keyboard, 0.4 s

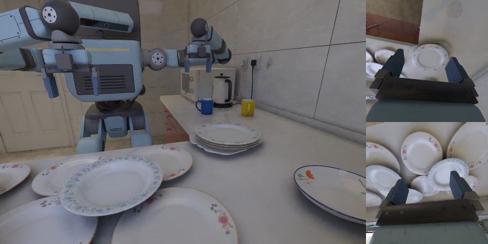R -289 66 481, 0 100 0, 96 0 26, 94. L 69 25 859, -2 100 -1, 96 2 28, 94. Camera 1130, 0 31 95, 100 1 0

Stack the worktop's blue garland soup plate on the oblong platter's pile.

L> d21 f9 s31 k4 q6 j8
